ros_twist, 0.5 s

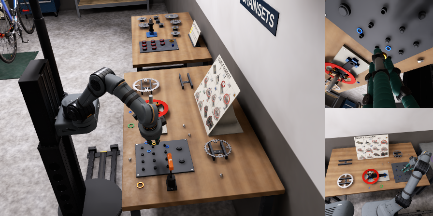R 453 -268 102, 5 47 -88, -8 -88 -48, 21. Base. Camera 448 -1403 1070, 4 82 -57, 100 -8 -5

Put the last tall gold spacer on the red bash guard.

twist: {linear: {x: -0.021, y: 0.210, z: 0.027}, angular: {x: 0.00, y: -0.01, z: 1.14}}
gripper: {position: 0.017}
cmd_vel: {linear: {x: 0.000, y: 0.000}, angular: {z: 0.000}}
